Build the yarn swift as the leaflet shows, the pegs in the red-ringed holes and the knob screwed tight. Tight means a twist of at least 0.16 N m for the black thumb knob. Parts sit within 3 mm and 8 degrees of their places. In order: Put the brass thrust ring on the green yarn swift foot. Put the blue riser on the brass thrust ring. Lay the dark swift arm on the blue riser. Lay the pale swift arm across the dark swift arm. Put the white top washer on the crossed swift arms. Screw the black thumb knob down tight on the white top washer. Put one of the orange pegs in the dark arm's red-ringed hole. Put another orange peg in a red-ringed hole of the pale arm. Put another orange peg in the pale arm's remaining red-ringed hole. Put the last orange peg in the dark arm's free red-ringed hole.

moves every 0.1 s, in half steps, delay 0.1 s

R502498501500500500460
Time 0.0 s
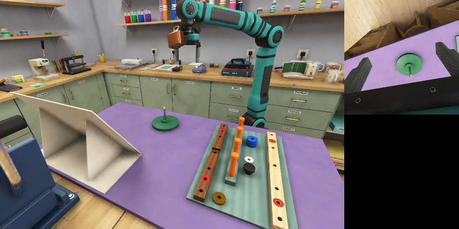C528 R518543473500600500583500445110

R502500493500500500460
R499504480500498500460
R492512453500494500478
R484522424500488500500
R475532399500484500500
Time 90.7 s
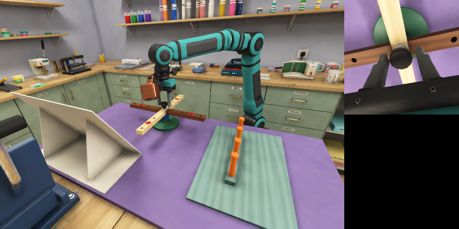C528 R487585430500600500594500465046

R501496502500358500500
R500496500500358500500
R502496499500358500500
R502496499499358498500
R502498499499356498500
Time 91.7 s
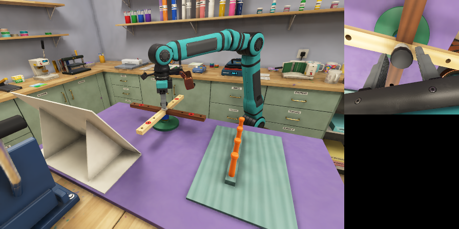C528 R487585430500600500491500600046

R504498501500480500477
hold
hold
hold
R502496499500514500500
R502496499500538500500
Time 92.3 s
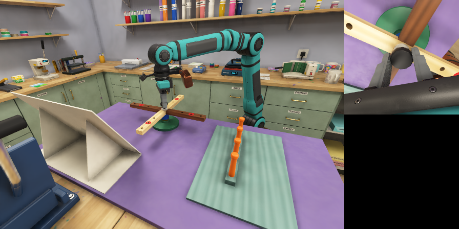C528 R487585430500600500477500597034

R502496501500572500500
R502496501500606500500
R504496501500628500500
R504496501502638499500
R504496501502642499500
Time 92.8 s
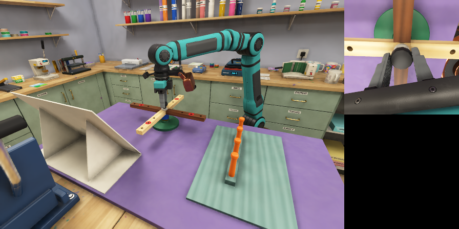C528 R487585430500600500530500595034

R504496501502642499500
R504496501502642499500
R504496501500642500500
R506496500500642500500
R506496500499644498500
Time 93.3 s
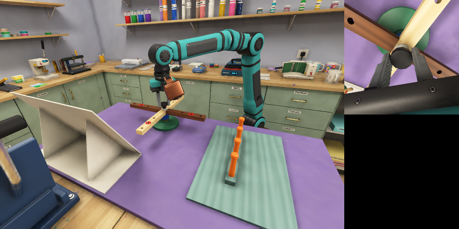C528 R487585430500600500597500523034

R506496500499642498500
R506496500499642498500
R506496498499642498500
R506496498500644500500
R506496498500644500500
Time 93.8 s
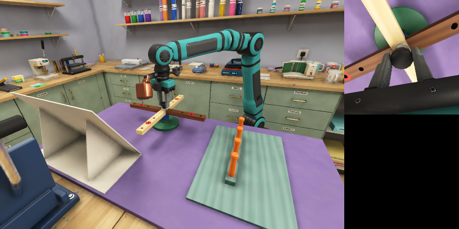C528 R487585430500600500568500427034

R506496498500642500500
R506496498499642498500
R506496498500642500500
R504496499500642500500
R504496499500642500500
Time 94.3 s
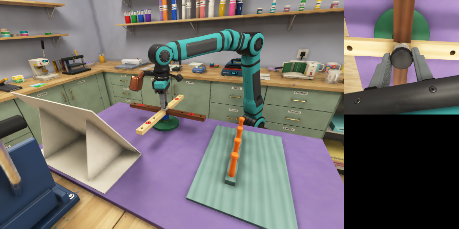C528 R487586430500600500471500404034

R503496497500642500500
R503496497500642500500
R503496497500642500500
R504496499498644501500
R504496499498644501500
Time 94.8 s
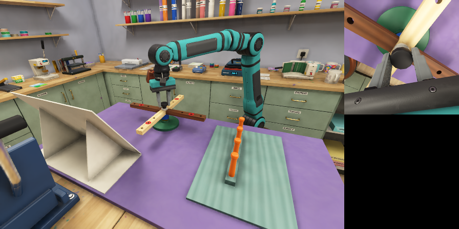C528 R487586430500600500403500477034

R502496499498638501500
R502496499500620500500
R502496499500592500500
R504496499500556500500
hold
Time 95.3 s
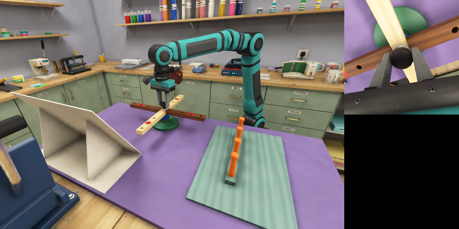C528 R487586430500600500424500565034

hold
hold
R504496499500500500514
R504496499500498500512
hold
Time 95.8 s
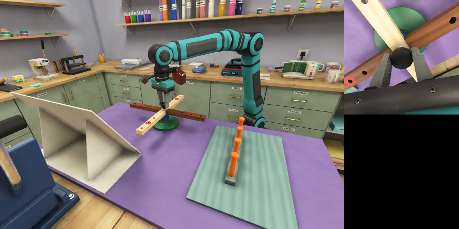C528 R487586430500600500432500573034

hold
hold
R502498501500480500500
R502498499500454500500
R502498499500416500500
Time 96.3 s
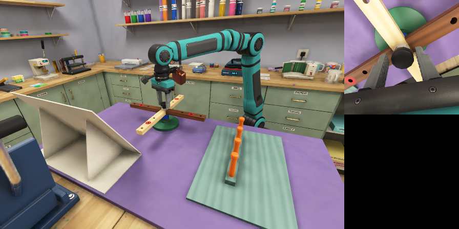C528 R487586430500600500430500571046

R502498499498388501500
R504496501498368501500
R504496501498360501500
R504496501501358502500
R504498501501358502500
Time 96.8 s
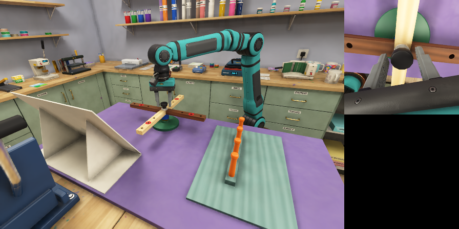C528 R487586430501600499400501502046

R504498501501358502500
R504496501498356501500
R504496501498356501500
R502496501498358501500
R502498501499358502500
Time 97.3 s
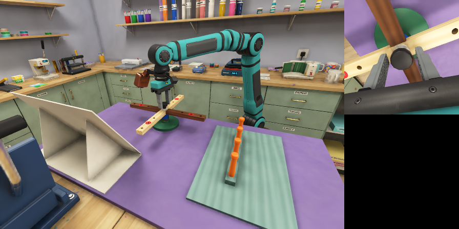C528 R487586430501600500449500414046

R502498501499358502500
R503498503500358500500
R503496503500358500500
R502496501500358500500
R502496501498358501500
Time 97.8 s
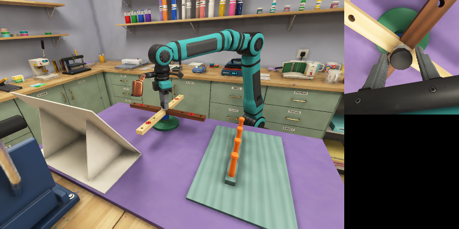C528 R487586430501600501548500412046

R502496501498358501500
R502496501498358501500
R501496502500358500500
R502498499500358500500
R500498500500358500500
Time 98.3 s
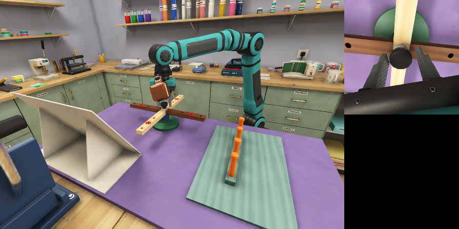C528 R487586430500600500600500498046

R502498499500358500500
R502496499500358500500
R502496499500358500500
R502496499502356499500
R502498499502368499500
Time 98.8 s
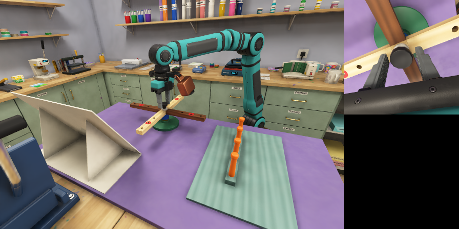C528 R487586430499600500552501585046

R502498499502386499500
R502498499500418500500
R502496501500454500500
R502496501500482500477
hold
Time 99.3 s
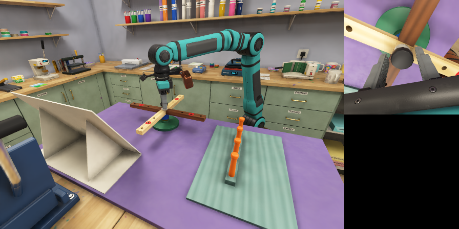C528 R487586430500600500478500598046

hold
hold
R504498499500516500500
R504498499500542500500
R504498499500576500500
R504498501500608500500
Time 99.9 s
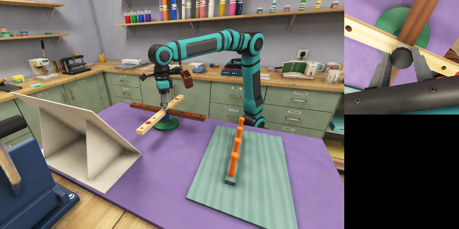C528 R487586430500600500485500599034

R504498501500630500500
R504498501500640500500
R504498501500642500500
R504498501500644500500
R504498501500644500500
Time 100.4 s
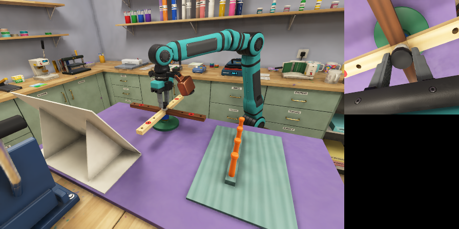C528 R487586430500600500567500574034

R506498500499644498500
R506498500499644498500
R506498500499644498500
R506498500499644498500
R506498498499644498500
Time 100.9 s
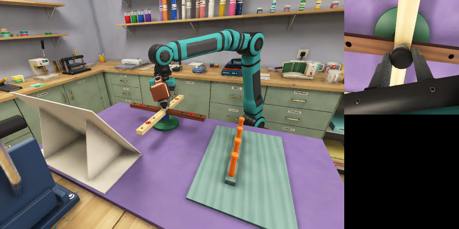C528 R487586430500600500598500479034

R506498498499644498500
R506498498499644498500
R506498498500644500500
R506498498500642500500
R506498498500642500500
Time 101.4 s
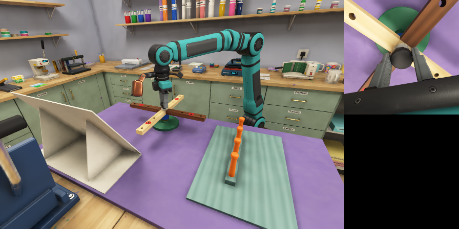C528 R487586430500600500531500405034

R506498498500644500500
R505498497500644500500
R503498497500644500500
R503498497500644500500
R503498497498644501500
